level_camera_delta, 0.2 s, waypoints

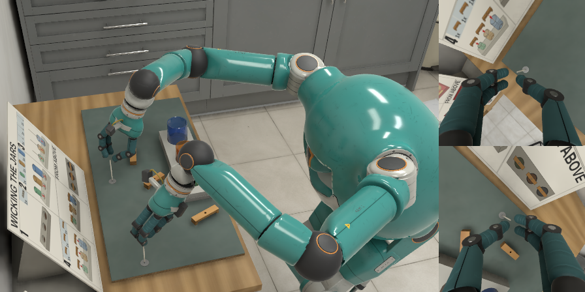R -240 937 1091, -40 92 -4, -82 -33 47, 7, tips 0 -12 145, 12 12 146, -12 11 147. L -122 919 803, -45 89 -9, 57 36 74, 12, tips 0 15 145, 12 -13 147, -12 -14 147. Camera 1040, 3 64 77, 100 -4 0

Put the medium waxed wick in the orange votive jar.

R494510492500500500501t500500500i500500500m500500500 L500500500500500500496t500498499i500501500m500501500
